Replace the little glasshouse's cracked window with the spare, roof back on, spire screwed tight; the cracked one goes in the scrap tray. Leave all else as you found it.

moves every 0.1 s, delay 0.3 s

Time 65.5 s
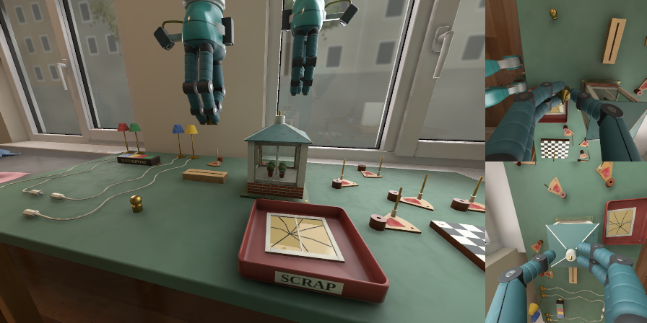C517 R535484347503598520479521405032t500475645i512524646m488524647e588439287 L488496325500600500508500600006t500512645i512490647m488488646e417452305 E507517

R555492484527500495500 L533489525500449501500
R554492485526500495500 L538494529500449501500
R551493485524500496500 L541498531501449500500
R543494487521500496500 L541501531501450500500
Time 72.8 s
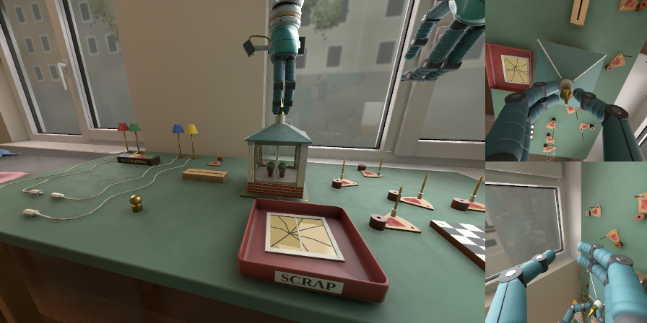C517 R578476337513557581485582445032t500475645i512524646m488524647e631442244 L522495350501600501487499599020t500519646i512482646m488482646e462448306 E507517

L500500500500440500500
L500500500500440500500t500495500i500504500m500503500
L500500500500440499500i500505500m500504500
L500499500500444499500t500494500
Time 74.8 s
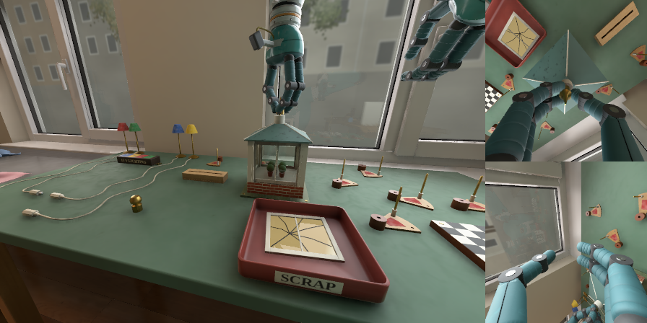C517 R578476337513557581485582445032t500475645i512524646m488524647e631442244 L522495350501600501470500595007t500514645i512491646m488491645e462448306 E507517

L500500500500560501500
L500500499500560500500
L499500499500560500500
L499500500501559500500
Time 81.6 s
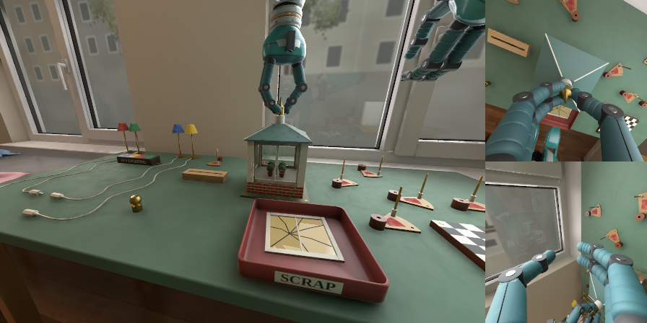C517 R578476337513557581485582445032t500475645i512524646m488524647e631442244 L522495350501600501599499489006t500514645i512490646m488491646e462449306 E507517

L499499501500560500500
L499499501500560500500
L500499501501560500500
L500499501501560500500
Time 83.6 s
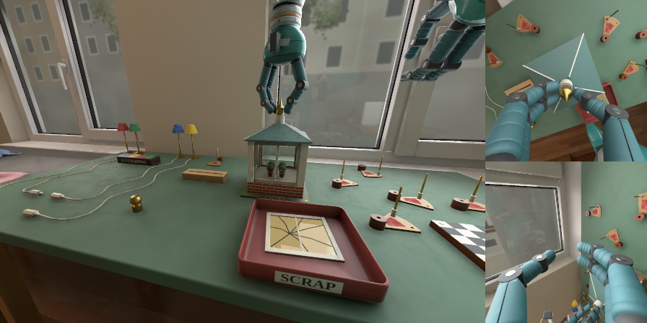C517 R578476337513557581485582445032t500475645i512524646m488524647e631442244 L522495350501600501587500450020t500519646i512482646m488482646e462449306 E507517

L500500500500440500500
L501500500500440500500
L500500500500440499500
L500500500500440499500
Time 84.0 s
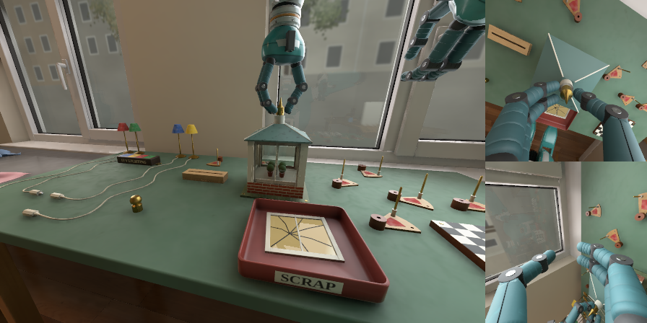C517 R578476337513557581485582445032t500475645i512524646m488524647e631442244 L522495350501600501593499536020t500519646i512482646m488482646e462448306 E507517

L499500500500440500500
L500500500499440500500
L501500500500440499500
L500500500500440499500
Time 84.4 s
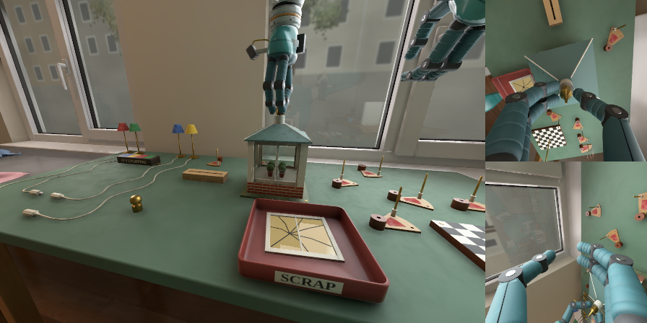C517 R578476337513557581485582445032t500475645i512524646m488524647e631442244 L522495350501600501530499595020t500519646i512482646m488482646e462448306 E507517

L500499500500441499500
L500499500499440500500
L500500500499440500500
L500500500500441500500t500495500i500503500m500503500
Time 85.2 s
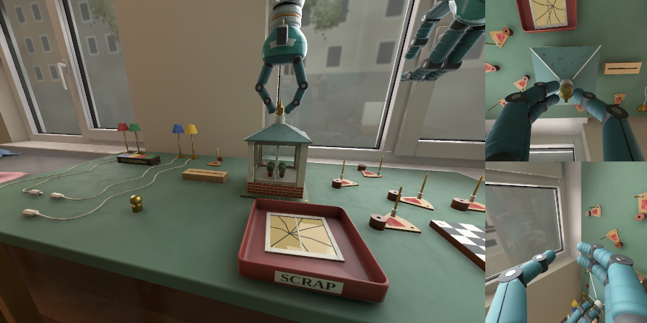C517 R578476337513557581485582445032t500475645i512524646m488524647e631442244 L522495350500600501400500510017t500517646i512483646m488483646e462447306 E507517

Li500504500m500504500
Li500505500m500504500
L500500500500504500500i500505500m500502500
L500500500500524500500t500498499i500501499
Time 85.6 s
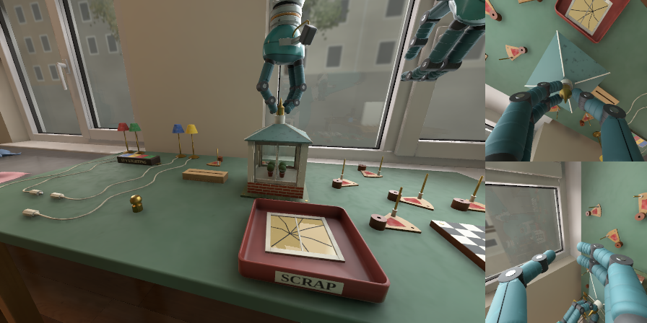C517 R578476337513557581485582445032t500475645i512524646m488524647e631442244 L522495350500600501405501468012t500517645i512488646m488488646e462447306 E507517

L499500500500547500500t500492498i500504498m500505498
L499500500500558501500t500487495i500508496m500509496
L500500500500559501500t500486494i500510495m500511495
L500500500500560501500t500487494i500511495m500512495
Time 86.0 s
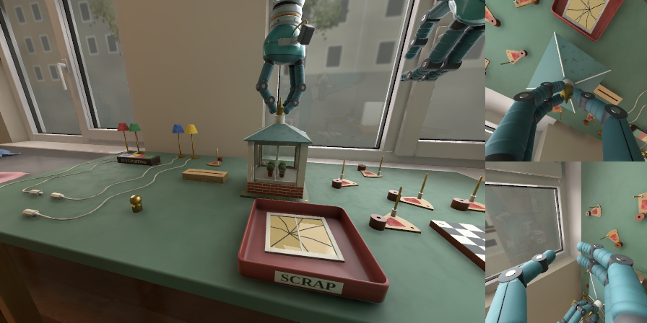C517 R578476337513557581485582445032t500475645i512524646m488524647e631442244 L522495350501600501400501492010t500517645i512490647m488490647e462447306 E507517

L500499500500560500500
L500499500500560500500t500487495
L500499500501560500500i500510496
L500499500501559500500
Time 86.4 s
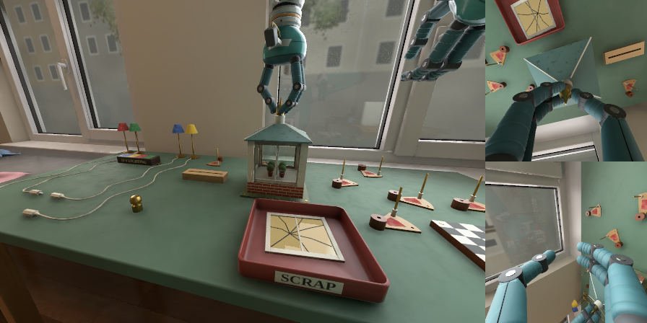C517 R578476337513557581485582445032t500475645i512524646m488524647e631442244 L522495350500600501431500572007t500515644i512491646m488491646e462448306 E507517

L500499500500559501500
L500500500500560501500
L500500499501560500500
L500499499501559500500
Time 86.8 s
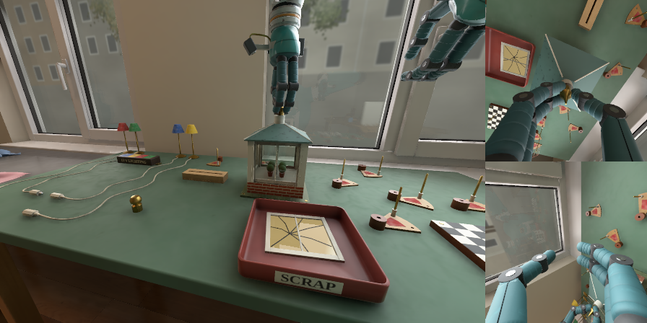C517 R578476337513557581485582445032t500475645i512524646m488524647e631442244 L522495350501600501512499599007t500515645i512491646m488491646e462448306 E507517

L500500500500560501500
L500500500500560501500
L500499500500560500500
L500500500500561500500
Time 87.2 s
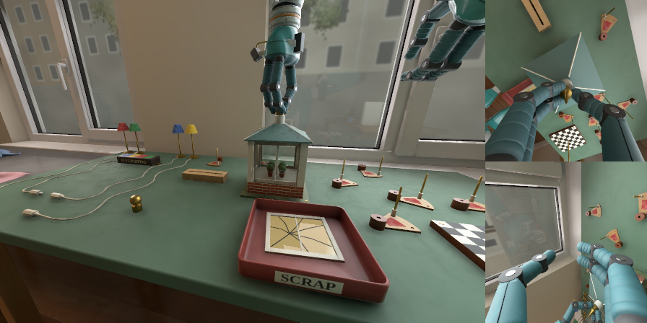C517 R578476337513557581485582445032t500475645i512524646m488524647e631442244 L522495350501600501585499553007t500515645i512491646m488491646e462449306 E507517

L500500500501560500500
L500500500501560500500
L500500500500560501500
L500500500500559501500
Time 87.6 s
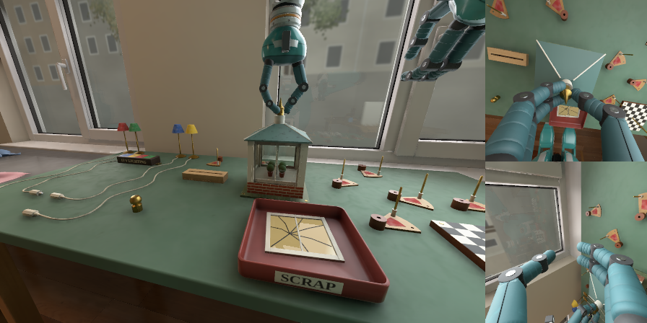C517 R578476337513557581485582445032t500475645i512524646m488524647e631442244 L522496350501600501590500457007t500515645i512491646m488491646e462449306 E507517

L500500500500560500500
L499500500500560500500
L500500500501560500500
L500500500501560501500
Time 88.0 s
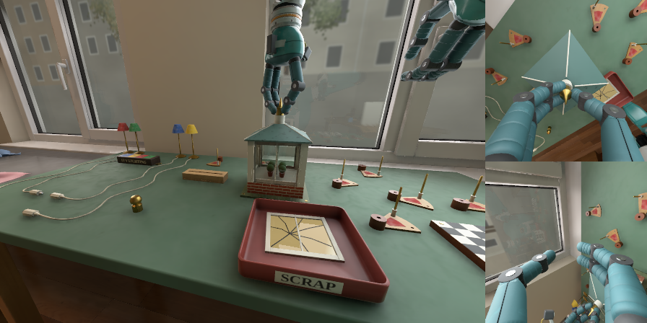C517 R578476337513557581485582445032t500475645i512524646m488524647e631442244 L522496350501600501534501406007t500515645i512491646m488491646e462449306 E507517

L500500500500556501500t500490496i500507497m500508497
L500500500500534500500t500497499i500503499m500503499
L500499500500508500500t500501500i500499500m500499500
L500500500500477500500t500502500i500498500m500498500
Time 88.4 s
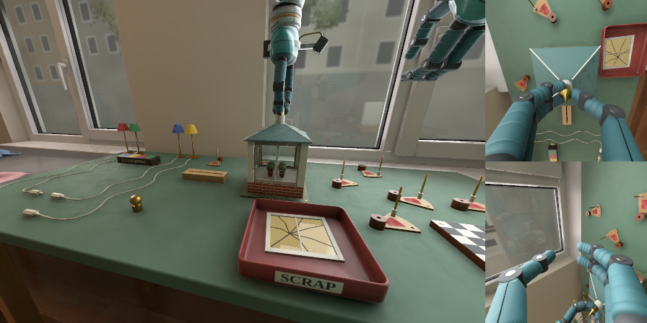C517 R578476337513557581485582445032t500475645i512524646m488524647e631442244 L522496350500600501448501414007t500515645i512491646m488491646e462449306 E507517

L500500500500453500500t500503500i500497500m500497500
L500500500500442499500t500503500i500496500m500497500
L500500500500441499500
L499500500500440499500t500499500i500497500m500498500
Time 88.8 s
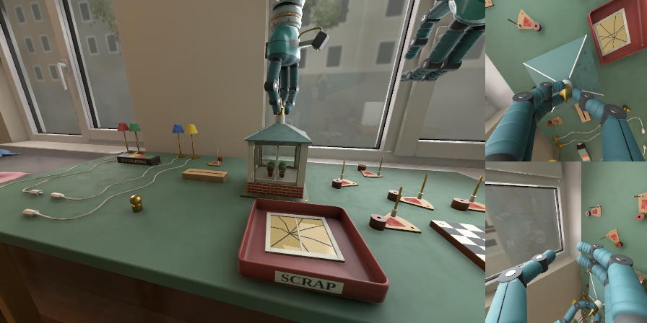C517 R578476337513557581485582445032t500475645i512524646m488524647e631442244 L522496350500600501453501412011t500517645i512490646m488488647e462449306 E507517

L500500500499440500500t500499500i500496500m500496500
L500500500499441499500i500496500m500496500
L501500500500440499500
L500500500500440500500
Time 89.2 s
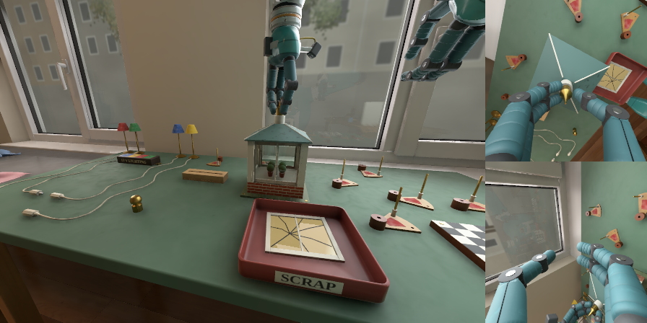C517 R578476337513557581485582445032t500475645i512524646m488524647e631442244 L522495350501600501538501407016t500519645i512486646m488486647e462449306 E507517

L500500500500441500500t500501500
L500500500500440500500
L500500500500440499500
L500500500500440499500
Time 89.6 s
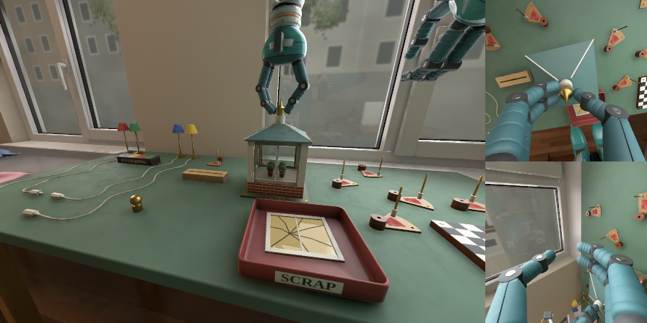C517 R578476337513557581485582445032t500475645i512524646m488524647e631442244 L522496350501600501596500471019t500519645i512482646m488482647e462449306 E507517

L500500500500440499500
L500500500500440500500
L500500500499440500500
L500500500499441499500
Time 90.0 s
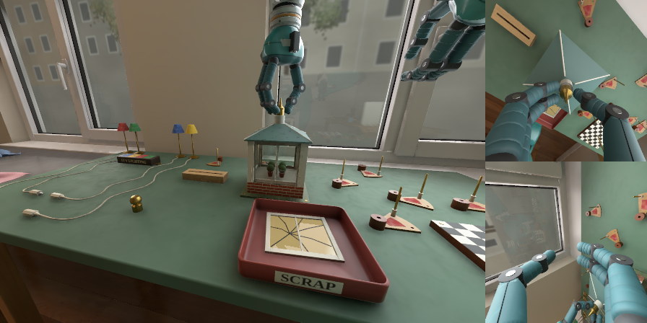C517 R578476337513557581485582445032t500475645i512524646m488524647e631442244 L522496350501600501583499556020t500519645i512482646m488482647e462448306 E507517

L500499500500440499500
L500499500500440500500
L500500500500440500500
L500501500500440500500
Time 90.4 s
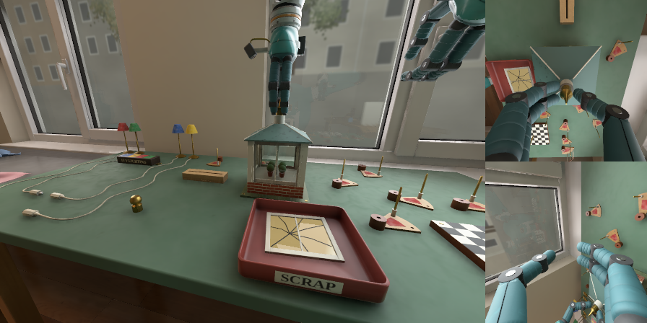C517 R578476337513557581485582445032t500475645i512524646m488524647e631442244 L522496350501600501497499600020t500519645i512482646m488482647e462448306 E507517

L500500500500441499500e499503501
L500500500500440499500
L500500500499440499500t500496500i500503500m500504500
L500499500499440499500i500504500m500505500
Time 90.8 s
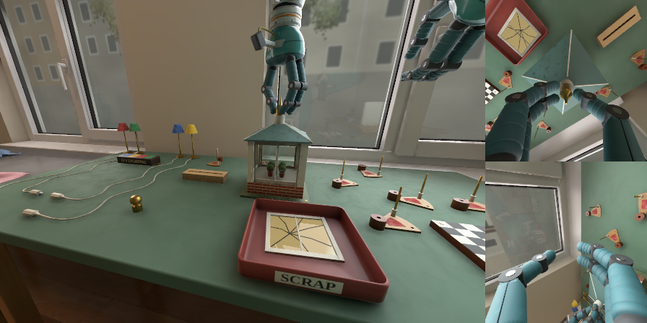C517 R578476337513557581485582445032t500475645i512524646m488524647e631442244 L522495350501600501421500561020t500519645i512482646m488482647e462448306 E507517

L500500500500445500500t500496500i500504500m500505500
L500500500500465500500t500501500i500504500m500505500
Lt500501500i500504500m500505500
L500500500500498500500t500501500i500504500m500505500
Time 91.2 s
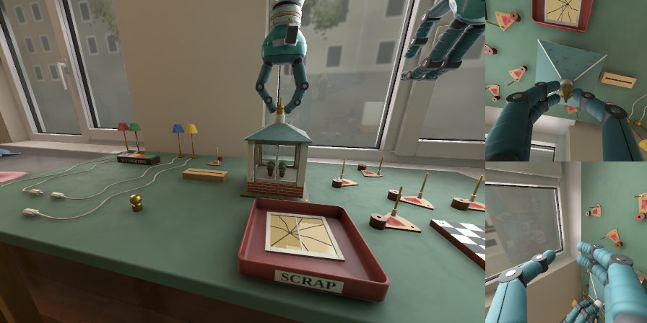C517 R578476337513557581485582445032t500475645i512524646m488524647e631442244 L522495350501600501401501487014t500517645i512485646m488486647e462448306 E507517

L500500500i500505500m500501500
L500500500500504500500i500501500m500502499
L500500500500525500500t500492497i500504498m500506497
L499501500500547500500t500485494i500509496m500512495
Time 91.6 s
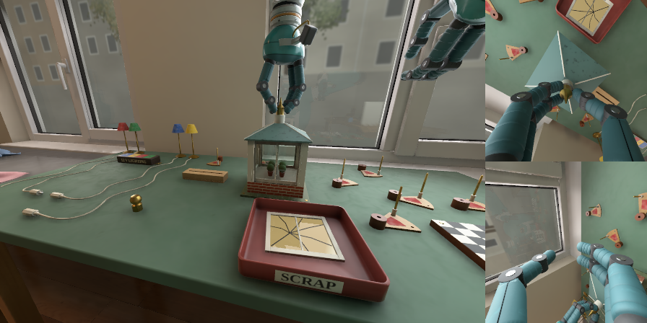C517 R578476337513557581485582445032t500475645i512524646m488524647e631442244 L522495350501600501406501467011t500518646i512489647m488490647e462447306 E507517

L500500499500557501500t500484493i500511495m500512495
L500500500500559501500t500485493i500512494m500513494
L500499499500560500500t500484493i500513494m500514494
L500499499500560500500t500482491i500514493m500515493
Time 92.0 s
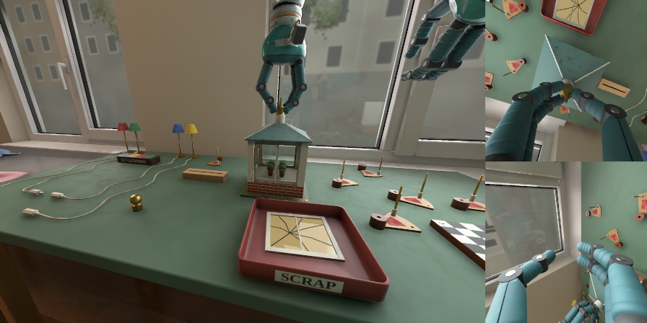C517 R578476337513557581485582445032t500475645i512524646m488524647e631442244 L522495350501600501401501513007t500515645i512490646m488491646e462448306 E507517

L500499499501560500500
L500499499501560501500i500514494m500515493
L500499500500559501500t500481491
L500499500500559501500
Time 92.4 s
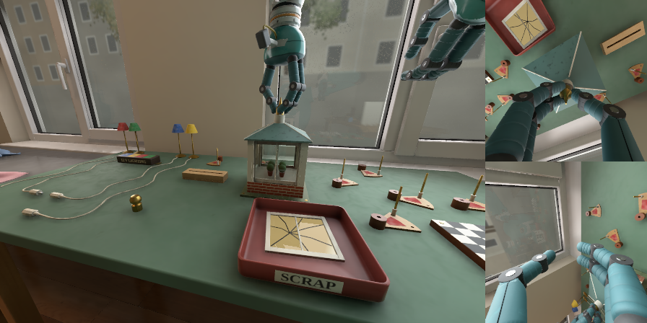C517 R578476337513557581485582445032t500475645i512524646m488524647e631442244 L522495350501600501448500586006t500515644i512491645m488492646e462448306 E507517

L500499500500560500500
L499499500501560500500
L499499500501559500500
L500499500501560501500
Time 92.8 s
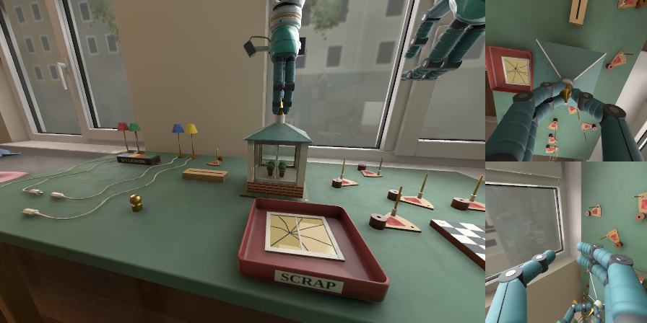C517 R578476337513557581485582445032t500475645i512524646m488524647e631442244 L522496350501600501534499594006t500514644i512491646m488492646e462449306 E507517

L500499500500560501500
L500499500500560500500
L500499500500560500500
L500499500501560500500
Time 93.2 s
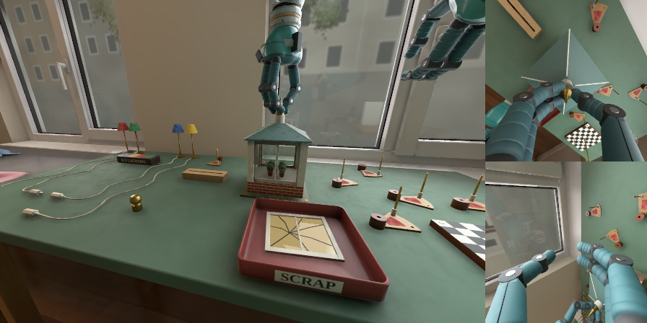C517 R578476337513557581485582445032t500475645i512524646m488524647e631442244 L522496350500600501594499533005t500514644i512491646m488492646e462449306 E507517

L500499500501560500500
L499499500501557500500
L500499501500544500500i500516492m500512494
L501499501500529500500i500518491m500510495
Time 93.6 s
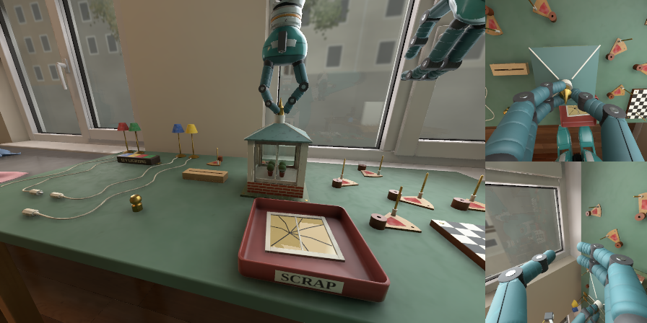C517 R578476337513557581485582445032t500475645i512524646m488524647e631442244 L522496350501600501585500448005t500514644i512491646m488493646e462449306 E507517

L501498501500522500500m500508496
L501498501500521500500
L501498501500520500500i500519491m500505497
L502498501501520500500m500503499
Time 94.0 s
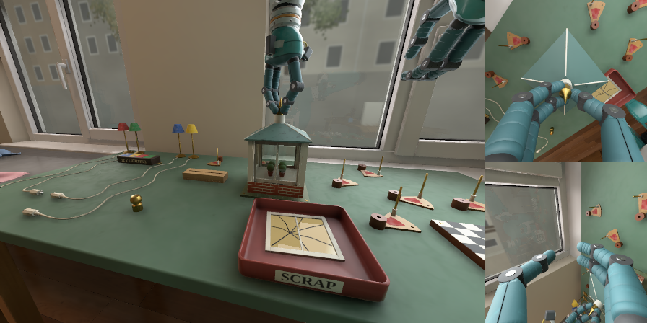C517 R578476337513557581485582445032t500475645i512524646m488524647e631442244 L522496350501600501542500409003t500514644i512489646m488498644e462450306 E507517

L500500500500493500500
Lt500481491i500520490m500499501
hold
hold
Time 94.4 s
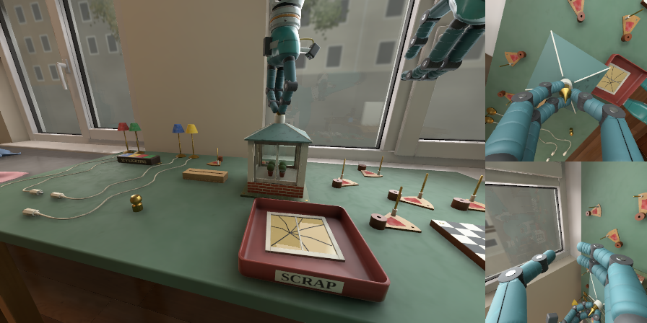C517 R578476337513557581485582445032t500475645i512524646m488524647e631442244 L522496350501600501519501402001t500514644i512489646m488501643e462450306 E507517

hold
L500500501500507500500t500474485i500527485m500507496
L501500501500515500500t500471482i500529483m500510495
L501500501500519500500t500471482i500530483
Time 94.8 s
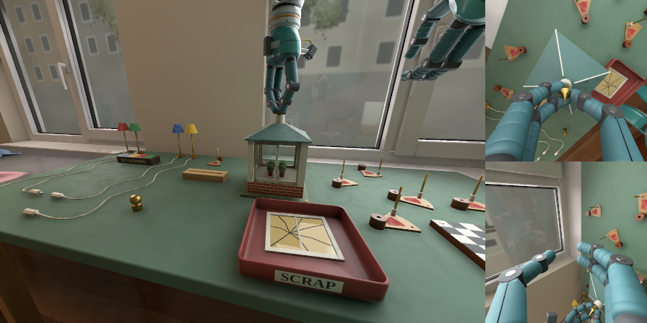C517 R578476337513557581485582445032t500475645i512524646m488524647e631442244 L522496350501600501531500405001t500513644i512489646m488500643e461450307 E507517

L500500501500519500500t500471482i500531482m500507497
L500500501500519500500m500502500
L500500501500518500500i500532481m500499502
L500500501500514500500
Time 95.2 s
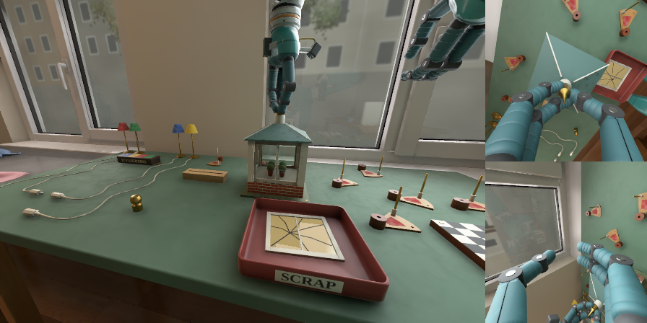C517 R578476337513557581485582445032t500475645i512524646m488524647e631442244 L522496350501600501507501400000t500512644i512489646m488506641e461450307 E507517

L500500501500510501500m500497502
L500500501500508501500t500471482i500527486m500510493
L500500501500507500500
L500500502500506500500
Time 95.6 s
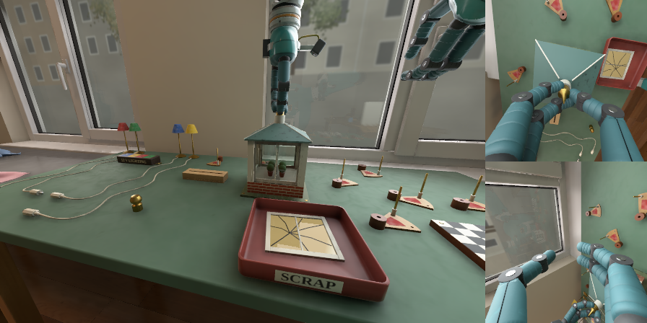C517 R578476337513557581485582445032t500475645i512524646m488524647e631442245 L522496350501600500486501401000t500512644i512489646m488507641e462450307 E507517

L500500502500506500500
hold
hold
L500500500500500500500
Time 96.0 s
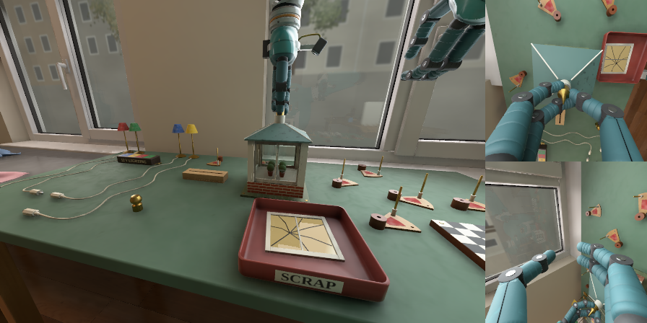C517 R578476337513557581485582445032t500475645i512524646m488524647e631442245 L522496350501600500477501403000t500511644i512489646m488508639e461450307 E507517

hold
hold
hold
L500500500500500500500
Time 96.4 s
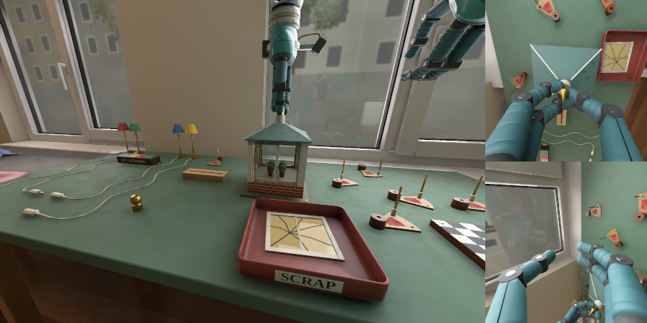C517 R578476337513557581485582445032t500475645i512524646m488524647e631442244 L522496349502600500476501403000t500511644i512489646m488508639e461450307 E507517

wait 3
Lt500474484i500526487m500507495
L500500501500500501500t500487494i500513495m500503498
L500500502500496502500t500502500i500501500m500499500
L500500502500476501500t500503500i500499500m500497500
L500500501500454501500t500504500i500498500m500495501
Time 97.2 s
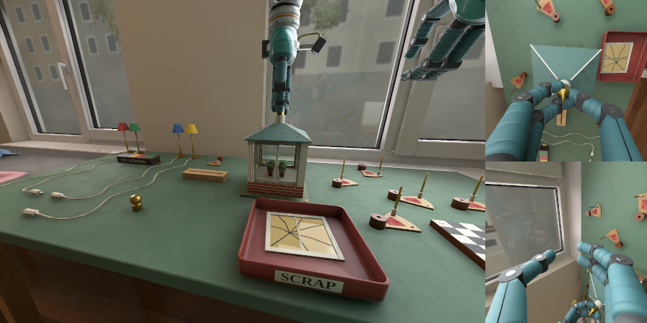C517 R578476337513557581485582445032t500475645i512524646m488524647e631442244 L522496349502600500477501403000t500511644i512489646m488508639e461450307 E507517

L500500501500443500500t500504500i500496500m500493501
L501500500500441500500t500505500i500495499m500483504
L501500500500441500500t500503501i500495499m500476507
L501501501500440500500i500497500m500472508
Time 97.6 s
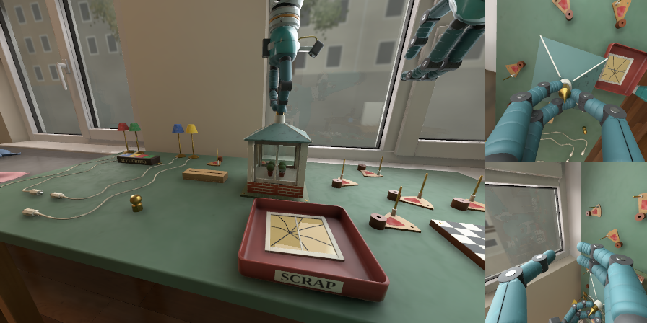C517 R578476337513557581485582445032t500475645i512524646m488524647e631442244 L522496350501600500522500402002t500516644i512486647m488507639e462449306 E507517

L500502502500441500500i500499500m500472508
L500501501499441500500m500485504
L500499499500441500500m500500501
L500499499500441500500m500507499
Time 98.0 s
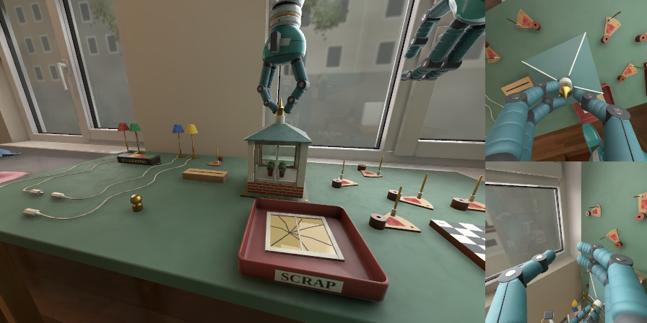C517 R578476337513557581485582445032t500475645i512524646m488524647e631442245 L522496350501600501590500455020t500519645i512481646m488483645e462449306 E507517

L500500500500441500500
L500500500500441500500
L500500500500441500500m500502500
L500500500500441500500
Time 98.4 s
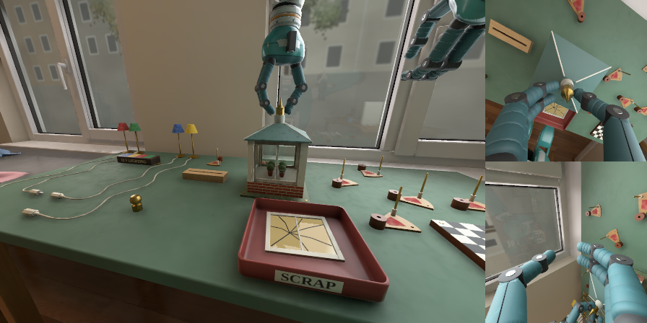C517 R578476337513557581485582445032t500475645i512524646m488524647e631442244 L522496350500600501591499540022t500520645i512481646m488479647e462449306 E507517

L500500500500440499500
L500500500500441499500
L500500500500441500500
L500500500500440500500t500497500i500504500m500504500
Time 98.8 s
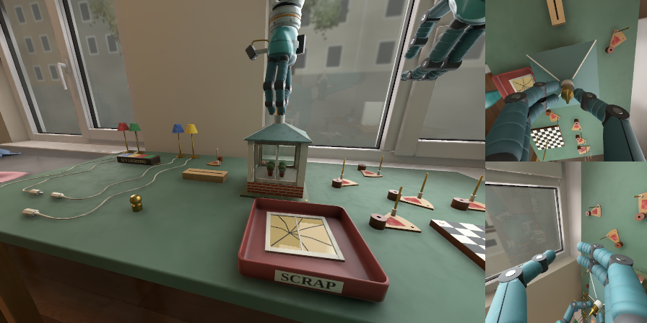C517 R578476337513557581485582445032t500475645i512524646m488524647e631442244 L522496350500600501528499596021t500520645i512481646m488481647e462448306 E507517

L500499500500440500500t500496500m500505500
L500499500499445500500t500496500i500504500m500505500
L500500500499465500500t500496500i500505500m500505500
L500501500500487500500t500501500m500505500
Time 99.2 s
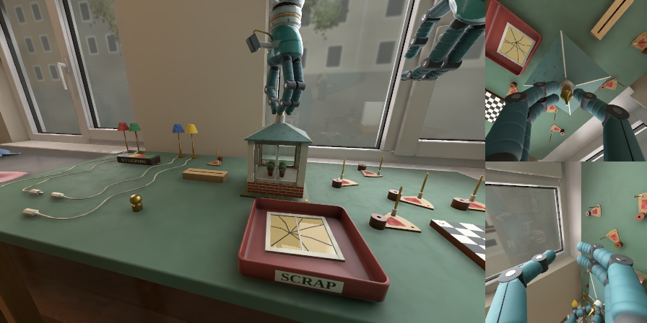C517 R578476337513557581485582445032t500475645i512524646m488524647e631442244 L522496350500600501443499582018t500518645i512483646m488483647e461448306 E507517

Li500505500m500501500
Li500505500
L500500500500504500500i500505500
L500500500500523500500i500505500
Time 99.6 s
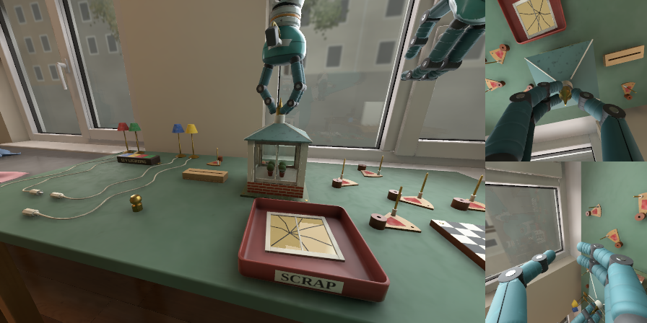C517 R578476337513557581485582445032t500475645i512524646m488524647e631442244 L522496350500600500414500552012t500517646i512488646m488488647e462447306 E507517

L500500500500544500500t500495498i500504498m500505498
L499500500500554500500t500484493i500511494m500513494
L500500500500555500500t500476488i500517491m500519491
L501499500500555500500t500478489i500514493m500517492
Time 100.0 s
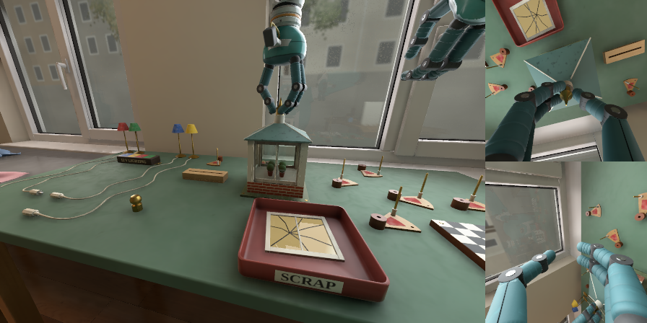C517 R578476337513557581485582445032t500475645i512524646m488524647e631442244 L522496350500600500429500570011t500518645i512492647m488487647e462448306 E507517

L501499499500556500500t500485494i500508497m500513495
L500498498500557500500t500484493i500507497
L500499499500486500500t500482492i500508496m500513494
L500500499
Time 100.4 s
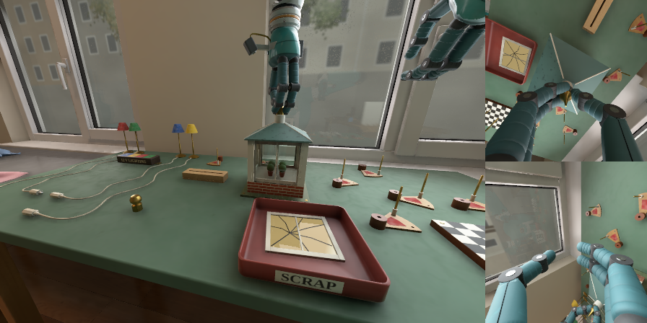C517 R578476337513557581485582444032t500475645i512524646m488524647e631442244 L522496350500600500512500599003t500514644i512497644m488491645e462448306 E507517

Li500507497m500514494
Li500505498m500516493
hold
L501500499500501500500t500476487i500509495m500521489
